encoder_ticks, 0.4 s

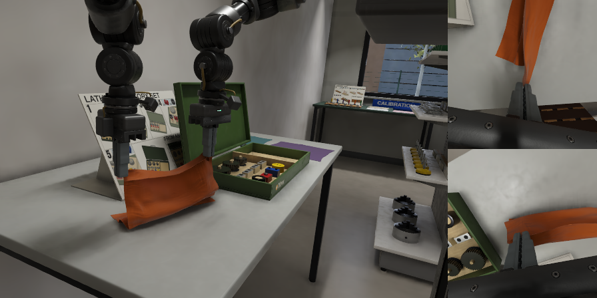R joints 83 5 -119 91 -60 -7 5, 467 -64 148, 0 0 -100, 16 99 0, 2. L joints 80 15 -115 77 -61 -3 46, 546 158 135, 0 -1 -100, -96 29 0, 2. Torso joints 946. Base. Camera 67 647 348, 44 -87 -23, -88 -46 7
2995,2104,692,3080,1363,1969,2103,2,2961,2220,738,2925,1357,2011,2574,2,946,0,0,2048

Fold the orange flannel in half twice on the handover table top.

3065,2114,707,3040,1342,2058,1996,0,3005,2218,773,2917,1301,2046,2632,0,946,0,0,2048
